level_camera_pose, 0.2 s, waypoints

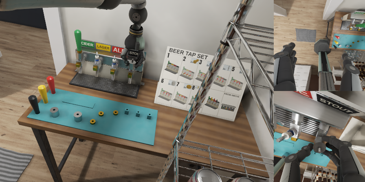R 37 490 764, 0 100 -1, 97 0 24, 33, tips 0 -25 145, 23 15 145, 0 26 147, -23 15 146. L -573 128 760, 0 100 0, 98 0 -17, 126, tips 0 76 145, 23 -74 147, 0 -74 147, -23 -74 147. Base. Camera 671, 8 66 75, 99 -12 0
R509622441500600499597500524033t500500500i500500500m500500500r500500500 L357532440500600500598500483126t500500500i500500500m500500500r500500500 B500500500

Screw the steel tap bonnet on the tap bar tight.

R510622441500600498565501576046t500493499i500511501m500507500r500511501
